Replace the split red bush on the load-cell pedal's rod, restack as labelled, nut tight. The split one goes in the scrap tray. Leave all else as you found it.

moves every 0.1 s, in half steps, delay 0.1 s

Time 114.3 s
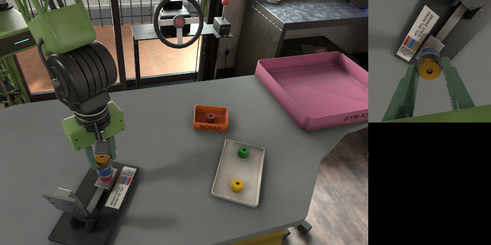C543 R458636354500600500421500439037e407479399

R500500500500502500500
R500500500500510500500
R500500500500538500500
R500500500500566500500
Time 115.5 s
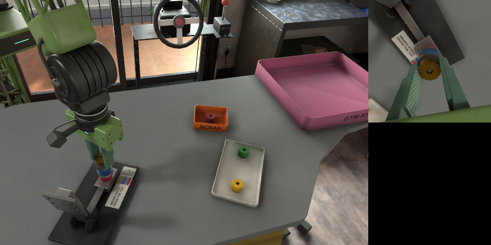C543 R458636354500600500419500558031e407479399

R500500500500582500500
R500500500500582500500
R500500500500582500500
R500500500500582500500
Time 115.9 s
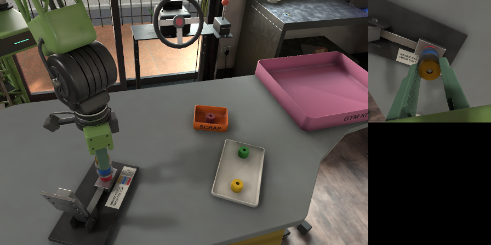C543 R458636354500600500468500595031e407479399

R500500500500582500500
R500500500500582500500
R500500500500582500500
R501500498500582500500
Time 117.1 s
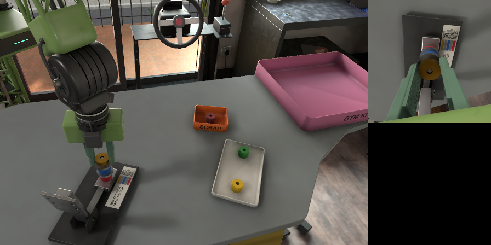C543 R458637354500600500600500505031e407479399

R501500498500582500500
R501500498500582500500
R501500498500582500500
R501500498500582500500
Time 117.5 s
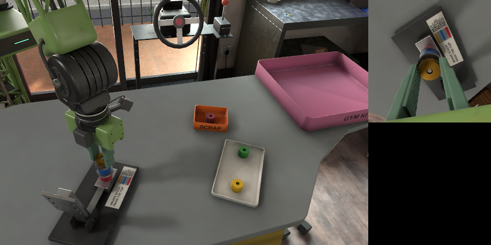C543 R458637354500600500584500446031e407479399

R501500498500582500500
R501500498500582500500
R500500500500582500500
R500500500500582500500
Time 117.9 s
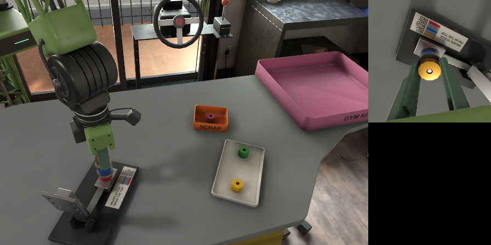C543 R458637354500600500530500405031e407479399

R500500500500582500500
R500500500500582500500
R500500500500582500500
R500500500500576500500
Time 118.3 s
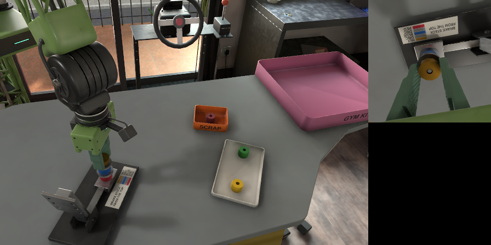C543 R458637354500600500477500403031e407479399

R500500500500548500500
R500500500500518500500
hold
hold
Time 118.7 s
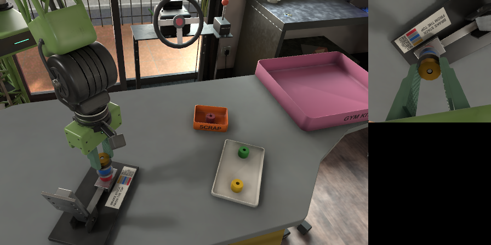C543 R458637354500600500449500414031e407479399

R500500500500498500510
R500500500500490500506
R500500500500462500500
R500500500500434500500
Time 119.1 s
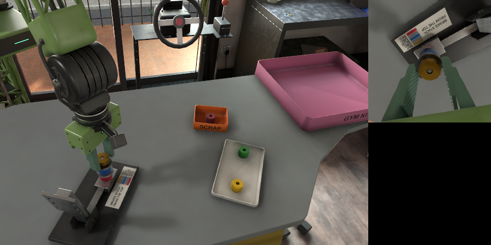C543 R458637354500600500455500411037e407479399

R500500500500420500500
R500500500500418500500
R500500500500418500500
R500500500500418500500
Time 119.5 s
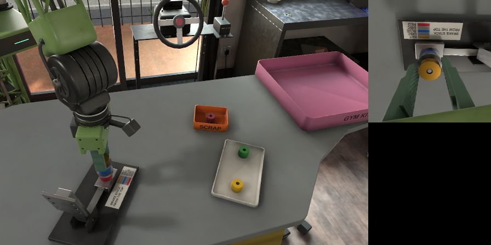C543 R458637354500600500513500401037e407479399

R500500500500418500500
R500500500500418500500
R500500500500418500500
R500500500500418500500
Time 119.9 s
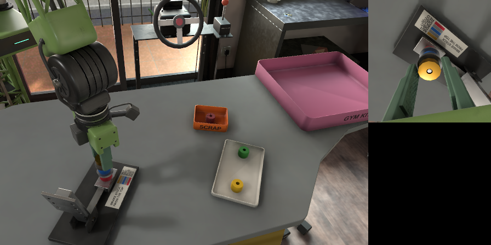C543 R458637354500600500568500427037e407479399

R500500500500418500500
R500500500500418500500
R500500500500418500500
R500500500500418500500
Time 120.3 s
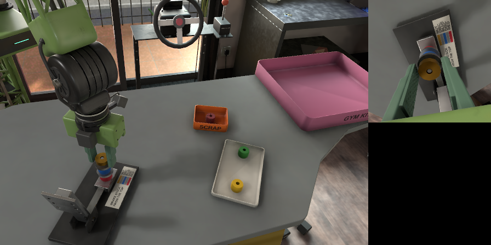C543 R458637354500600500598500480037e407479399

R500500500500418500500
R500500500500418500500
R500500500500418500500
R500500500500418500500
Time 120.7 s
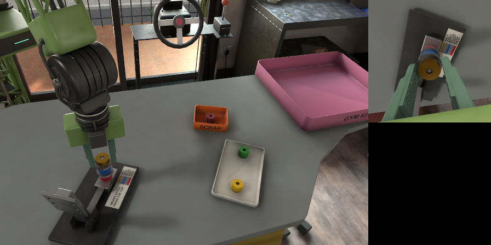C543 R458637354500600500592500540037e407479399

R500500500500418500500
R500500500500418500500
R500500500500420500500
R500500500500420500500
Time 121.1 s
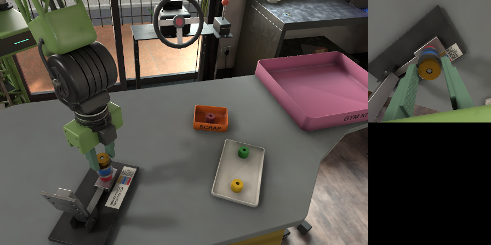C543 R458637354500600500551500586037e407479399

R500500500500418500500
R498500499500418500500
R498500499500418500500
R500500500500418500500
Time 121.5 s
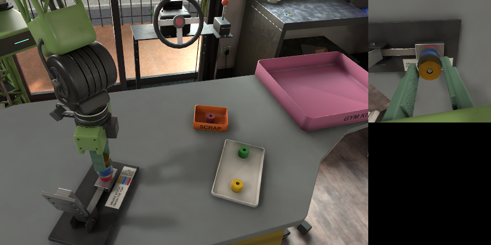C543 R458637354500600500493500600037e407479399

R502500501500418500500
R500500500500418500500
R500500500500418500500
R500500500500418500500
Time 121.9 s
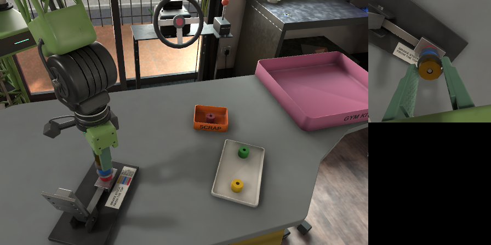C543 R458637354500600500436500577037e407479399

R500500500500418500500
R500500500500418500500
R500500500498418499500
R500500500498418499500
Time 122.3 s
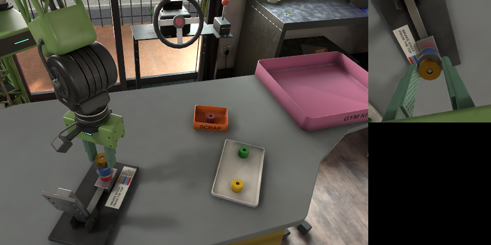C543 R458637354500600500403500526037e407479399

R500500500500418500500
R500500500500418500500
R500500500500418500500
R500500500500424500500
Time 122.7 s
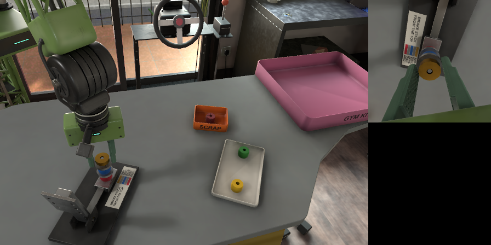C543 R458637354500600500406500465037e407479399

R501500498500452500500
R500500500
hold
hold
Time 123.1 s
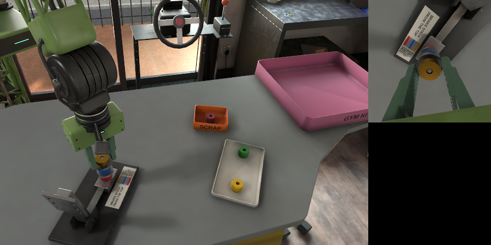C543 R458637354500600500420500439037e407479399

R500500500500502500463
R500500500500510500500
R500500500500538500500
R500500500500566500500
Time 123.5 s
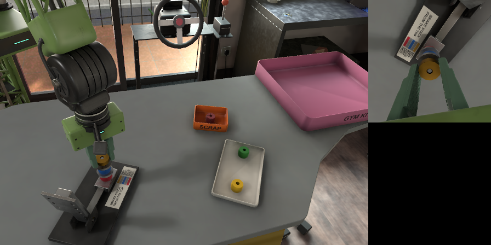C543 R458637354500600500416500445029e407479399

R500500500500578500500
R500500500500582500500
R500500500500582500500
R500500500500582500500
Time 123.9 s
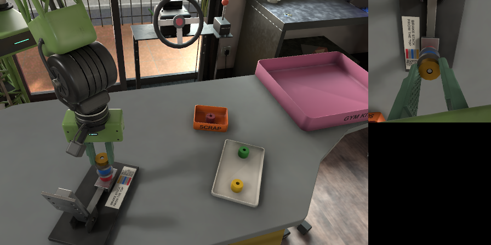C543 R458637354500600500400500501029e407479399

R500500500500582500500
R500500500500582500500
R500500500500582500500
R500500500500582500500
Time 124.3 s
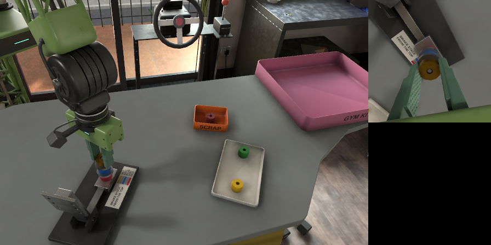C543 R458637354500600500419500558029e407479399

R500500500500582500500
R500500500500582500500
R500500500500582500500
R500500500500582500500
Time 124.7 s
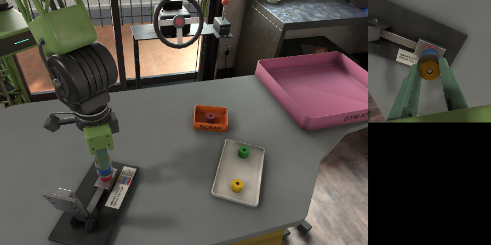C543 R458637354500600500467500595029e407479399

R500500500500582500500
R500500500500582500500
R500500500500582500500
R501500498500582500500
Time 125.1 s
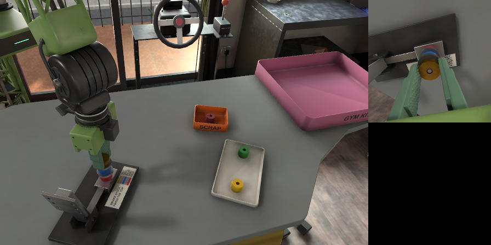C543 R458637354500600500528500596029e408479399

R501500498500582500500
R501500498500582500500
R501500498500582500500
R501500498500582500500
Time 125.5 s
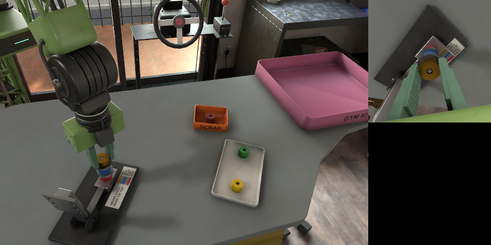C543 R458637354500600500579500562029e408479399

R501500498500582500500
R501500498500582500500
R501500498500582500500
R501500498500582500500
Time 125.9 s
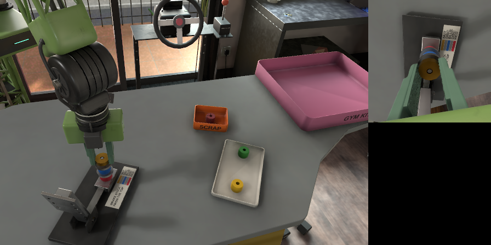C543 R458637354500600500600500505029e408479399

R501500498500582500500
R501500498500582500500
R501500498500582500500
R501500498500582500500
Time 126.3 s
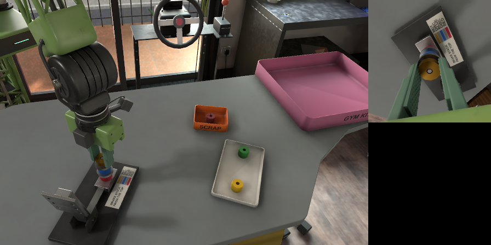C543 R458637354500600500584500446029e408479399

R501500498500582500500
R501500498500582500500
R500500500500582500500
R500500500500582500500
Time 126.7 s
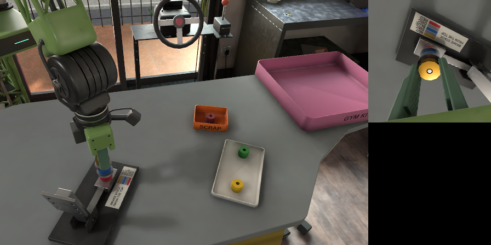C543 R458637354500600500537500407029e407479399

R500500500500582500500
R500500500500582500500
R500500500500582500500
R500500500500578500500
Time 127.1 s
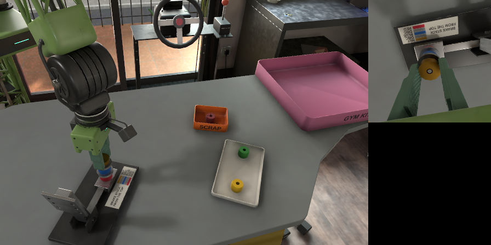C543 R458637354500600500477500403029e407479399

R500500500500548500500
R500500500500516500500
hold
hold
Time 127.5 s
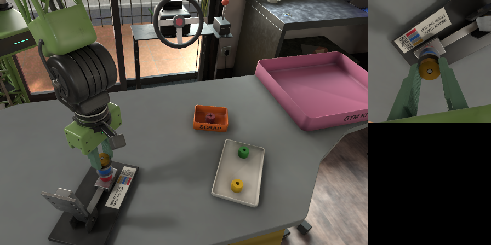C543 R458637354500600500450500414029e407479399

R500500500500500500510
R500500500500500500508
hold
hold
R500500500500482500500
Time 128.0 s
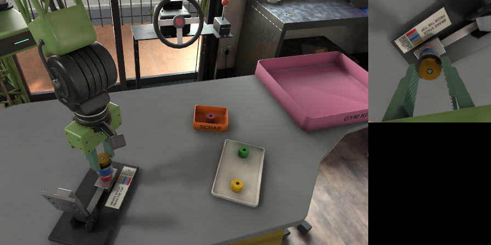C543 R458637354500600500450500414037e407479399

R500500500500448500500
R500500500500424500500
R500500500500418500500
R500500500500418500500
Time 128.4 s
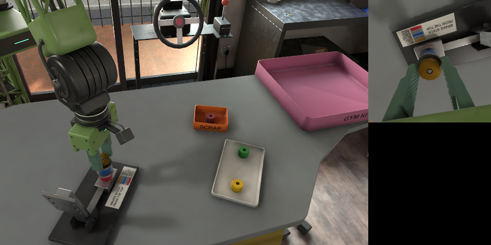C543 R458637354500600500488500401037e407479399

R500500500500418500500
R500500500500416500500
R500500500500416500500
R500500500500416500500
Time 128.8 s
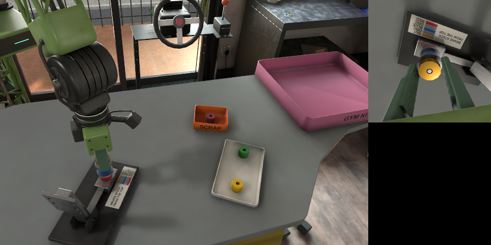C543 R458637354500600500542500409037e407479399

R500500500500418500500
R500500500500436500500
R500500500500468500500
hold
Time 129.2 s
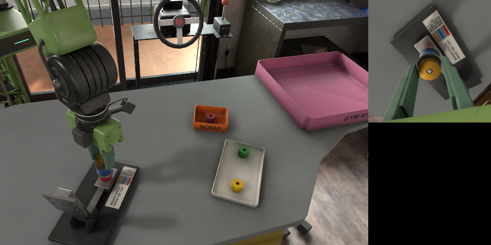C543 R458637354500600500584500446037e408479399

hold
R500500500500502500463
hold
hold
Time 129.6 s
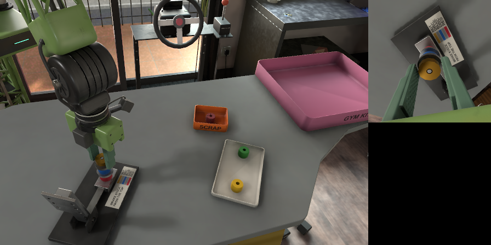C543 R458637354500600500586500449036e408479399

hold
R501500498500504500500
R501502498500526500500
R500502500500552500500
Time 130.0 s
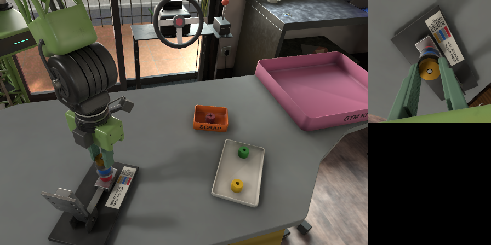C543 R458637354500600500586500448029e408479399

R500504500500564500500
R500506500500564500500
R500506500500564500500
R500508500500564500500
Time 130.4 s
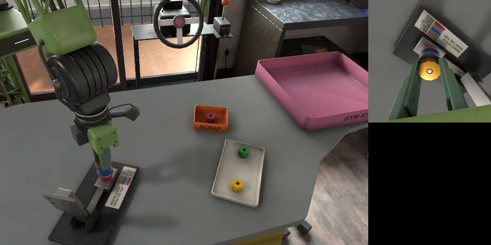C543 R458637354500600500557500418029e408479399

R500508500500560500500
R500508500500556500500
R500508500500554500500
R500508500500552500500
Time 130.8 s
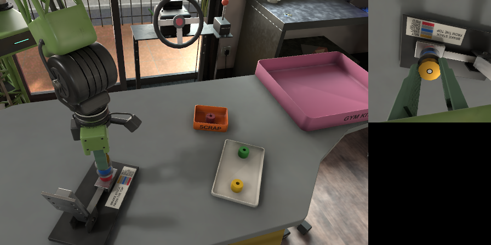C543 R458637354500600500517500402029e408479399

R500508500500536500500
hold
hold
R500504500
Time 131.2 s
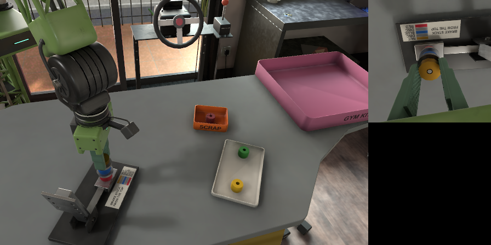C543 R458637354500600500495500400029e408479399

R500500500500506500513
hold
hold
hold
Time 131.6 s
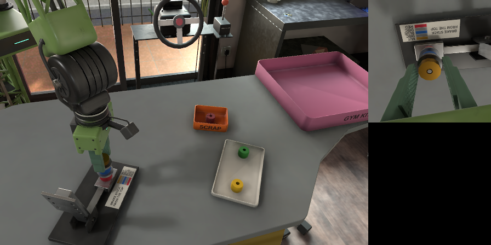C543 R458637354500600500493500400042e408479399

R500498500
R500488500
R498474499
R497458501497500497500
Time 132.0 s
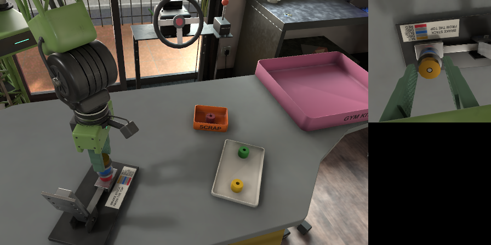C543 R458635354500600500493500400042e407479399

R497446503493500492538
R492442507485500485500
R488446512479500478500
R481452518478500475500
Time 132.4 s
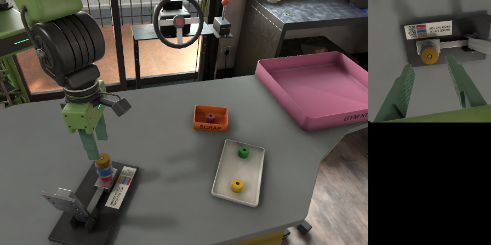C543 R457624355509599492492492401058e401470405

R478458519481500478500
R479470517487500485500
R485480515493500492500
R492492507
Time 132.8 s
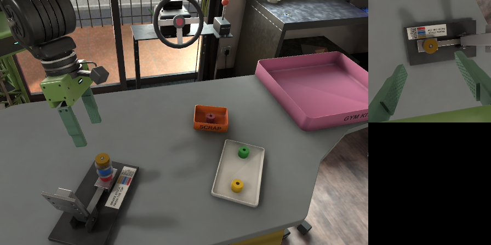C543 R452616359523595480490482402080e391459413

hold
R500502500
hold
hold
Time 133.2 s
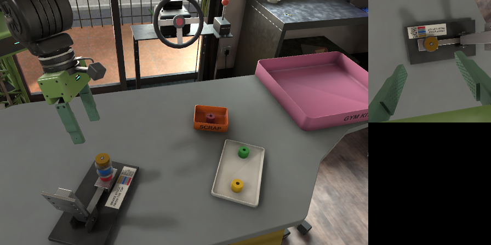C543 R452615360523595479490481402080e390458414

hold
hold
hold
hold
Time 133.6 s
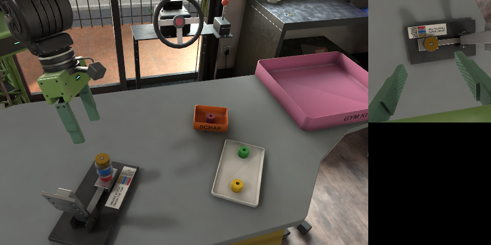C543 R452615360523595480490481402080e390458414

hold
hold
hold
hold
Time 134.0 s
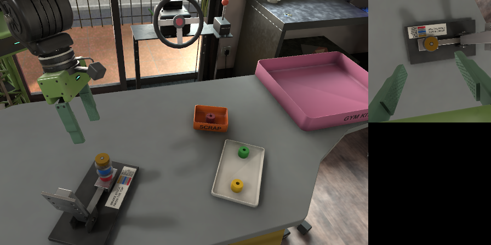C543 R452615360523595480490481402080e390458414

done
